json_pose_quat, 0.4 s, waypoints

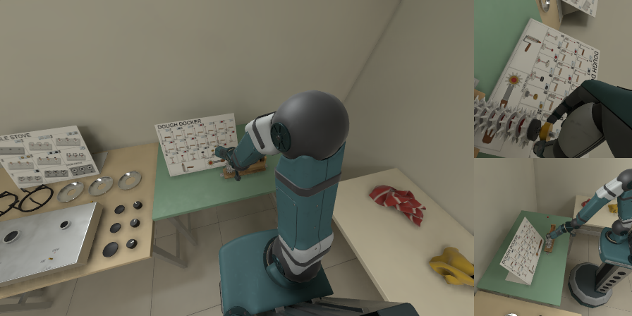R 547 112 189, 65 -37 -67, 50 87 0, 17, tips 15 22 125, 16 66 125, 7 43 74. Base. Head -10 50. Camera 16 160 778, 63 -11 -77, -17 -98 0
{"arm": {"position": [0.547, 0.112, 0.189], "rotation": [0.396, 0.236, 0.881, -0.104], "gripper": 0.017, "thumb": [0.015, 0.022, 0.125], "index": [0.016, 0.066, 0.125], "middle": [0.007, 0.043, 0.074]}, "base": [0.000, 0.000, 0.000], "head": [-0.174, 0.874]}

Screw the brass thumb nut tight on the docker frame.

{"arm": {"position": [0.549, 0.110, 0.190], "rotation": [0.134, 0.467, 0.872, -0.064], "gripper": 0.000, "thumb": [0.016, 0.035, 0.122], "index": [0.017, 0.055, 0.123], "middle": [0.007, 0.043, 0.072]}}
